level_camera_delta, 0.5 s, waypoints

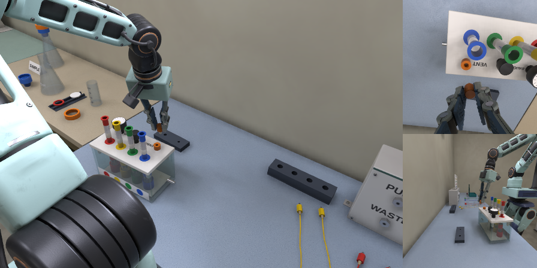R -108 482 664, 4 97 25, -99 0 16, 17. Base. Camera 1443, 1 62 79, 100 -2 0

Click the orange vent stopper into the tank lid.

R492502470499502500483 B500500500
